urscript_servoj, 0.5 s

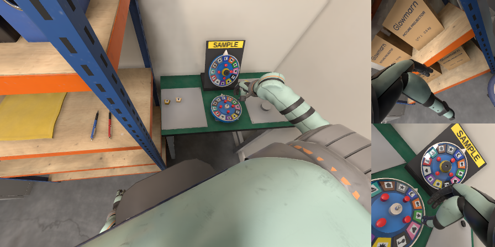R joints -16 53 12 124 57 -79 57, 356 -448 391, 1 -1 -100, 96 -28 1, 26, tips 12 20 104, 20 58 105, 5 59 105. L joints -29 16 -20 89 -19 -20 45, 177 243 81, 0 0 -100, -100 0 0, 81, tips 13 10 103, 18 -89 104, 3 -90 105. Torso joints 270. Base. Camera 100 -30 903, 39 -22 -89, -42 -91 4
servoj([-0.2820, 0.9215, 0.2100, 2.1585, 0.9914, -1.3800, 0.9952]) # right
rq_move(173) # right
set_thumb([0.012, 0.020, 0.104]) # right
set_index([0.020, 0.058, 0.105]) # right
set_middle([0.005, 0.059, 0.105]) # right
servoj([-0.5072, 0.2740, -0.3528, 1.5452, -0.3385, -0.3513, 0.7839]) # left
rq_move(0) # left
set_thumb([0.013, 0.010, 0.103]) # left
set_index([0.018, -0.089, 0.104]) # left
set_middle([0.003, -0.090, 0.105]) # left
set_torso([0.270])
set_base([0.000, 0.000, 0.0000])

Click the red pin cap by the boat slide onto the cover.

servoj([-0.2439, 0.8259, 0.0198, 2.3325, 0.8623, -1.4936, 1.0809]) # right
rq_move(172) # right
set_index([0.021, 0.058, 0.105]) # right
servoj([-0.5070, 0.2735, -0.3526, 1.5438, -0.3393, -0.3502, 0.7838]) # left
set_middle([0.003, -0.089, 0.105]) # left
set_base([0.000, 0.000, 0.0001])
